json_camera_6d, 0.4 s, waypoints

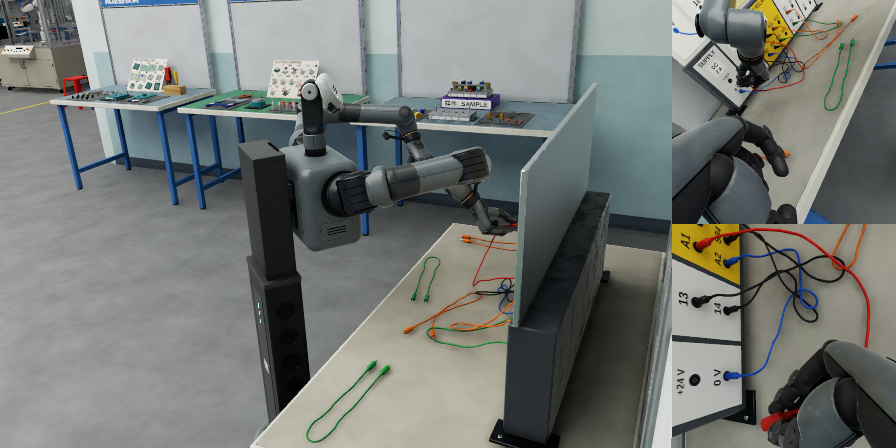R 548 5 1909, 98 18 8, -16 96 -22, 0, tips 16 36 123, 24 57 126, 6 43 122, -14 43 56. L 302 -166 2241, 6 92 38, -48 -31 82, 14, tips 17 -25 108, 26 -68 109, 6 -44 74, -13 -40 66. Base. Camera 921, -6 -92 -39
{"right": {"position": [0.548, 0.005, 1.909], "rotation": [0.120, -0.203, -0.972, -0.163, 0.962, -0.221], "gripper": 0.000, "thumb": [0.016, 0.036, 0.123], "index": [0.024, 0.057, 0.126], "middle": [0.006, 0.043, 0.122], "ring": [-0.014, 0.043, 0.056]}, "left": {"position": [0.302, -0.166, 2.241], "rotation": [-0.876, 0.234, -0.422, -0.479, -0.308, 0.822], "gripper": 0.014, "thumb": [0.017, -0.025, 0.108], "index": [0.026, -0.068, 0.109], "middle": [0.006, -0.044, 0.074], "ring": [-0.013, -0.040, 0.066]}, "base": [0.000, 0.000, 0.000]}

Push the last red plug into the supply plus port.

{"right": {"position": [0.621, 0.050, 1.841], "rotation": [-0.151, -0.308, -0.939, -0.403, 0.887, -0.226], "gripper": 0.000, "thumb": [0.020, 0.065, 0.109], "index": [0.022, 0.034, 0.117], "middle": [0.006, 0.033, 0.115], "ring": [-0.013, 0.043, 0.057]}, "left": {"position": [0.301, -0.166, 2.243], "rotation": [-0.876, 0.230, -0.423, -0.478, -0.313, 0.821], "gripper": 0.014, "thumb": [0.017, -0.025, 0.108], "index": [0.026, -0.068, 0.109], "middle": [0.006, -0.044, 0.074], "ring": [-0.013, -0.040, 0.066]}, "base": [0.000, 0.000, 0.000]}
